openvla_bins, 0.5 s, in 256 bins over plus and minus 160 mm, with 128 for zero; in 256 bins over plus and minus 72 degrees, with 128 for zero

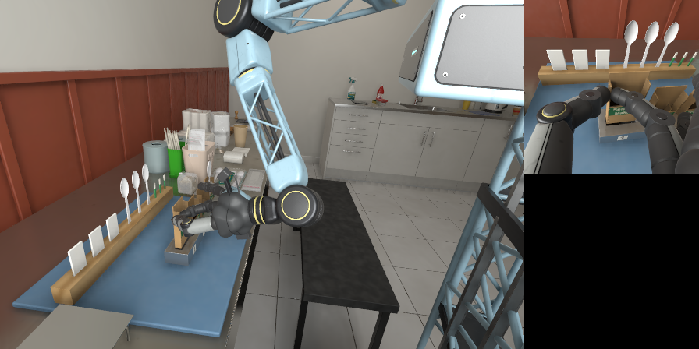R -181 99 640, -93 13 34, 28 -37 89, 0, tips 0 -13 176, 30 109 168, 0 8 178, -30 110 168. Base. Camera 482, 7 -93 -37

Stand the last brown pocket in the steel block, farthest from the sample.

128 148 136 128 129 128 0 128 128 128 128 128 128 128 128 128 128 131 126 128 128 128
